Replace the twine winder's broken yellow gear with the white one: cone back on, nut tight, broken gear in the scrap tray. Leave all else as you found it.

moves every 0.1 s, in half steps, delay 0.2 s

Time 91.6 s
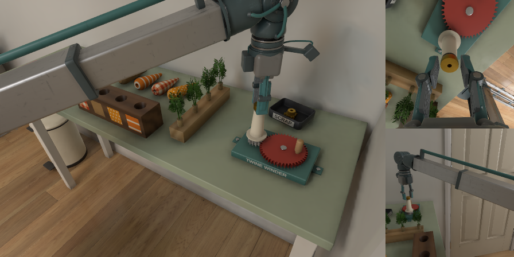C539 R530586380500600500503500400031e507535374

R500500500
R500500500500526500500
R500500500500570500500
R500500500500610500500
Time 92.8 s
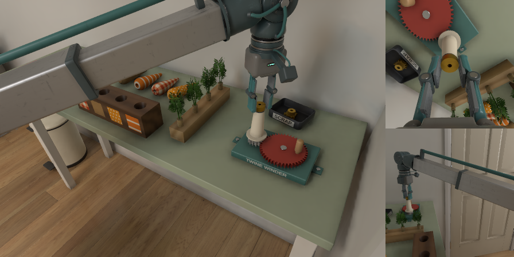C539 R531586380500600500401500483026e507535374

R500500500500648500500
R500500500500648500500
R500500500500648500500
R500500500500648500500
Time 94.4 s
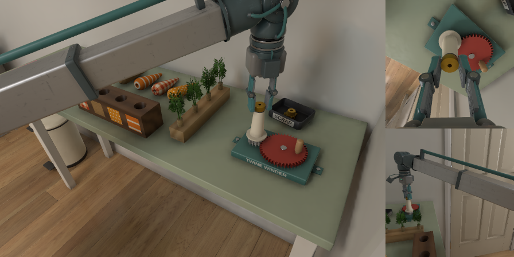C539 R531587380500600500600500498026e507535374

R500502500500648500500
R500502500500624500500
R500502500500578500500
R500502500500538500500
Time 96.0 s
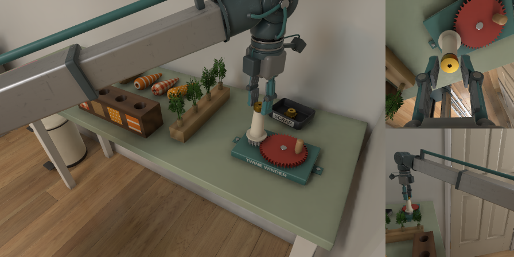C539 R530587380500600500557500418034e507535374

R500500500500354500500
R500500500500352500500
R500500500500352500500
R500500500500352500500
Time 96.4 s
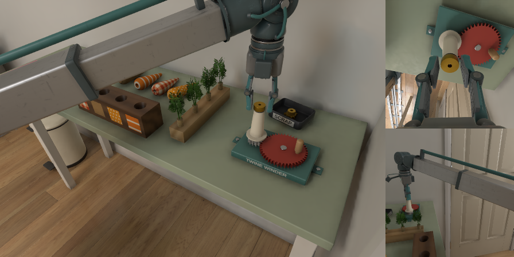C539 R530587380500600500598500481034e507535374

R500500500500352500500
R500500500500352500500
R500500500500352500500
R500500500500352500500
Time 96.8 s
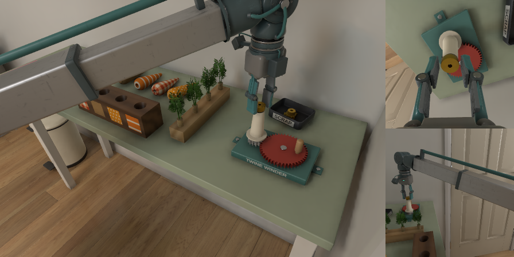C539 R530587380500600500580500560034e507535374

R500500500500352500500
R500500500500352500500
R500500500500352500500
R500500500500352500500
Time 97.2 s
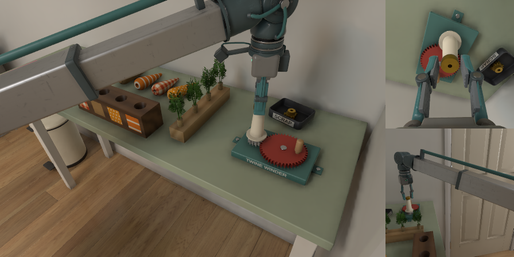C539 R530587380500600500509500600034e507535374

R500500500500354500500
R500500500500354500500
R500500500500352500500
R500500500500352500500
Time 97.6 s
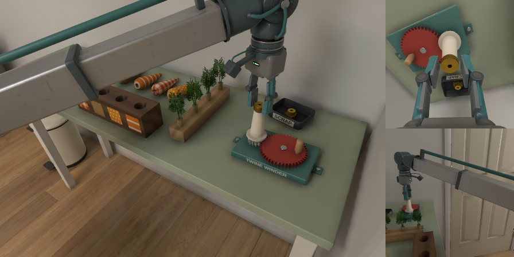C539 R530587380500600500433500574034e507535374

R500500500500352500500
R500500500500352500500
R500500500500352500500
R500500500500352500500
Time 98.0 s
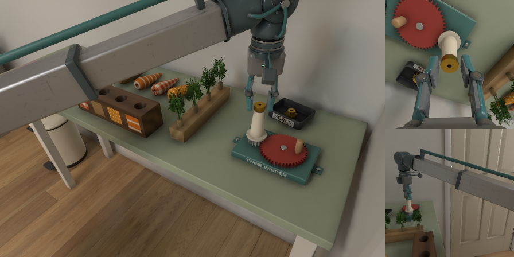C539 R530587380500600500400500500034e507535374

R500500500500352500500
R500500500500352500500
R500500500500352500500
R500500500500360500500
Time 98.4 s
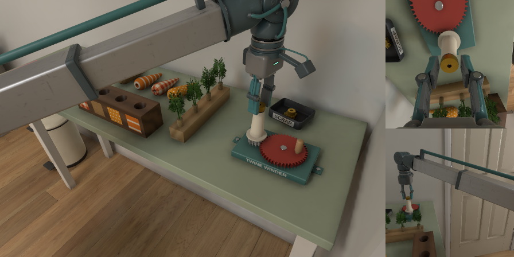C539 R530587380500600500433500426034e507535374

R500500500500398500500
hold
hold
R500500500500494500488
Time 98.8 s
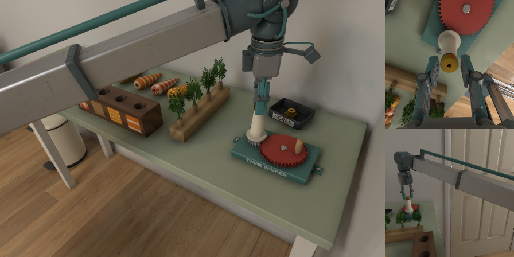C539 R530587380500600500497500400034e507535374

hold
hold
hold
hold
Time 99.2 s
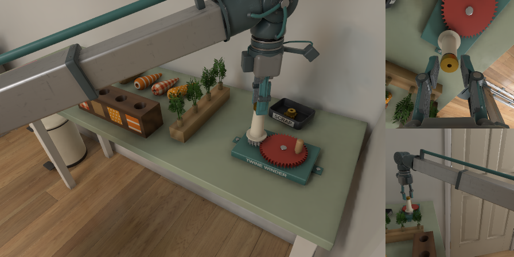C539 R530587380500600500502500400032e507535375

hold
R500500500500508500500
R500500500500546500494
R500500500500590500500
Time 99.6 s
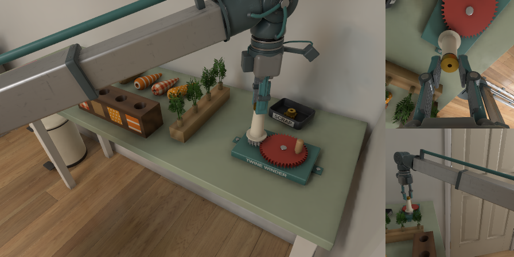C539 R530587380500600500502500400027e507535375

R500502500500624500500
R500502500500640500500
R500502500500646500500
R500502500500648500500
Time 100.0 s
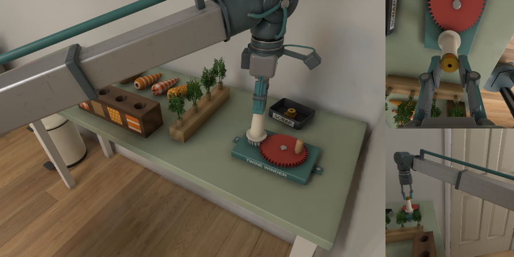C539 R530587380500600500455500411027e507535375

R500502500500648500500
R500502500500648500500
R500502500500648500500
R500502500500648500500
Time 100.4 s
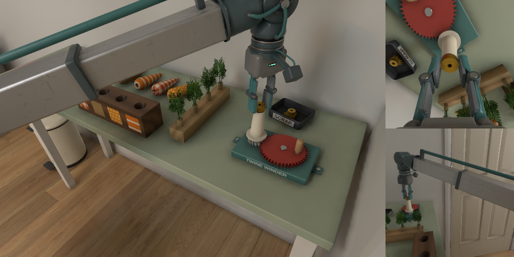C539 R530587381500600500404500473027e507535374

R500502500500648500500
R500502500500648500500
R500502500500648500500
R500502500500648500500
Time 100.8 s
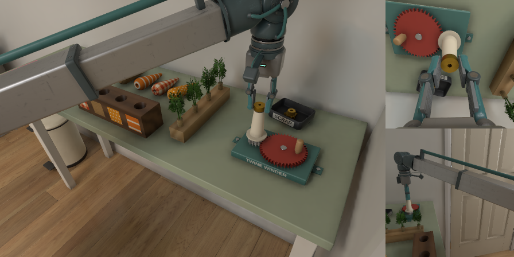C539 R531587381500600500415500553027e507535374

R500502500500648500500
R500502500500648500500
R500502500500648500500
R500502500500648500500
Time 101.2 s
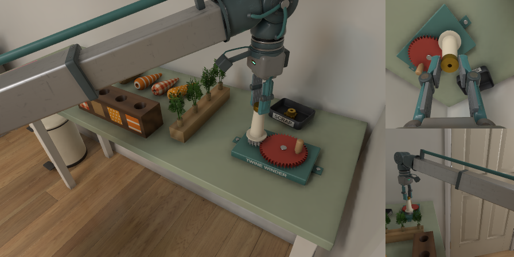C539 R531587380500600500482500598027e507535374

R500502500500648500500
R500502500500648500500
R500502500500648500500
R500502500500648500500
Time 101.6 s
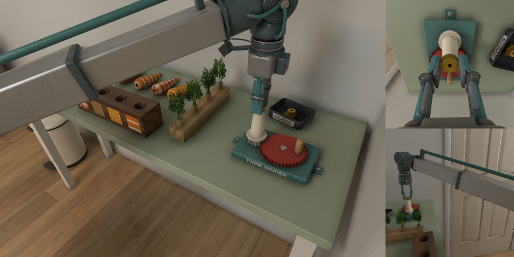C539 R531587380500600500561500579027e507535374

R500502500500648500500
R500502500500648500500
R500502500500648500500
R500502500500648500500
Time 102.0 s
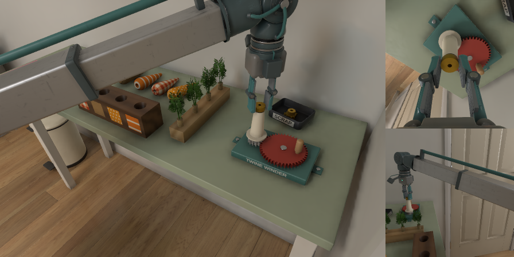C539 R531587380500600500600500508027e507535374

R500502500500648500500
R500502500500640500500
R500502500500602500500
hold
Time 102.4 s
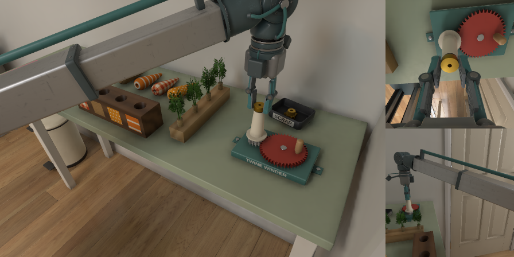C539 R530587380500600500573500432027e507535374

hold
hold
R500502500500502500500
hold
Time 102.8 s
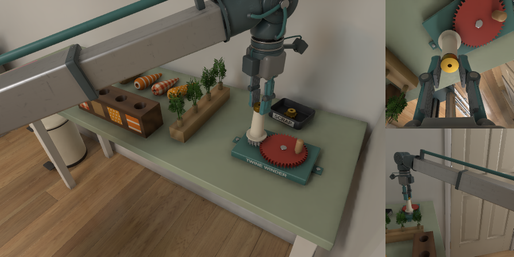C539 R530587380500600500547500411027e507535374

hold
R500502500500500500510
R500502500500500500507
hold
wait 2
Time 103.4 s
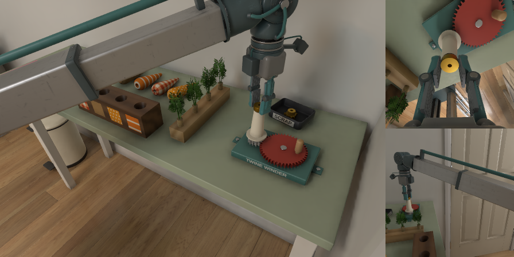C539 R530587380500600500546500411027e507535374

hold
R500500500500474500500
R500500500500430500500
R500500500500390500500
R500500500500366500500
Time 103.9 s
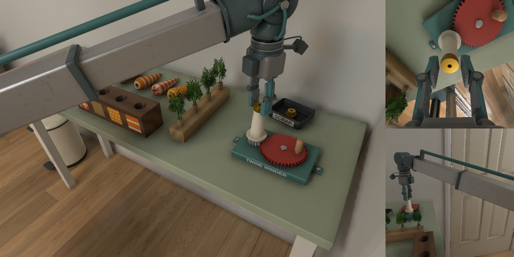C539 R530587380500600500548500412034e507536374

R500500500500358500500
R500500500500354500500
R500500500500352500500
R500500500500352500500
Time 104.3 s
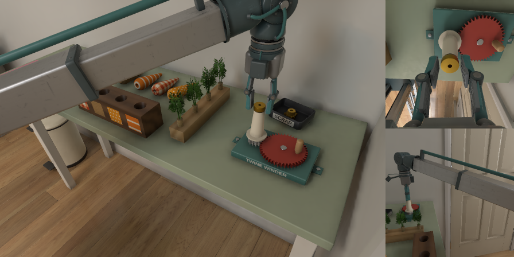C539 R530587380500600500592500461034e507536374

R500500500500352500500
R500500500500352500500
R500500500500352500500
R500500500500352500500
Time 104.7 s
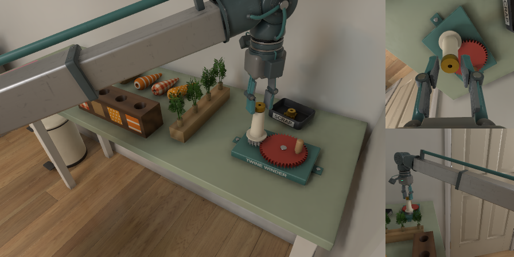C539 R530587380500600500591500542034e507536374

R500500500500352500500
R500500500500352500500
R500500500500352500500
R500500500500352500500
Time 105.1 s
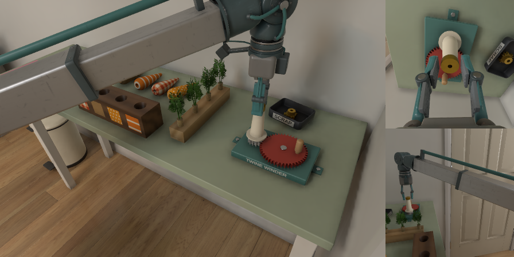C539 R530587380500600500530500595034e507536374

R500500500500352500500
R500500500500352500500
R500500500500352500500
R500500500500352500500
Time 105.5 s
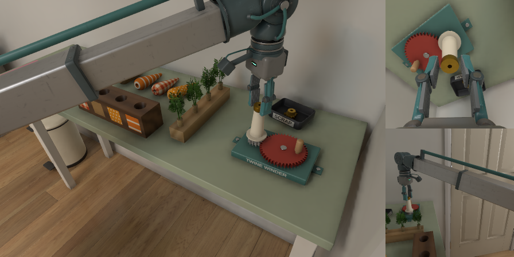C539 R530587380500600501449500586034e507536374

R500500500499352499500
R500500500499352499500
R500500500500352500500
R500500500500352500500
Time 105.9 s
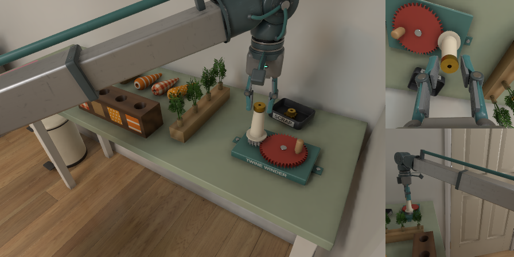C539 R530587380500600500402500521034e507536374

R500500500500354500500
R500500500500354500500
R500500500500352500500
R500500500500352500500
